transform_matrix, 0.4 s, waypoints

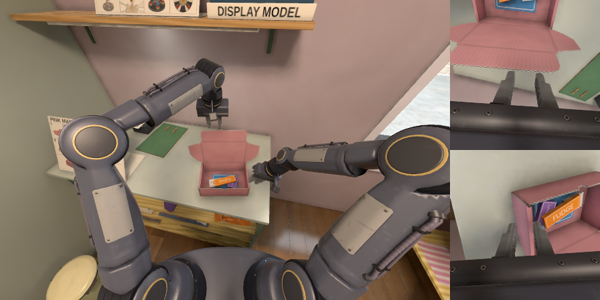R 433 -134 101, 18 41 -89, 0 91 42, 24. L 559 42 324, 26 0 -97, 0 100 0, 30. Base. Head 0 46. Camera 53 -1 697, 70 0 -72, 0 -100 0
right matrix: -0.984 0.001 0.177 0.433 0.075 0.908 0.412 -0.134 -0.160 0.419 -0.894 0.101; gripper: 0.024
left matrix: -0.967 -0.002 0.256 0.559 -0.002 1.000 -0.001 0.042 -0.256 -0.002 -0.967 0.324; gripper: 0.030
base: 0.000 0.000 0.000
head: -0.001 0.800

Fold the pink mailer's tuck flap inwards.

right matrix: -0.984 0.002 0.176 0.434 0.075 0.908 0.412 -0.134 -0.159 0.419 -0.894 0.100
left matrix: -0.967 -0.002 0.256 0.560 -0.002 1.000 -0.001 0.044 -0.256 -0.001 -0.967 0.324
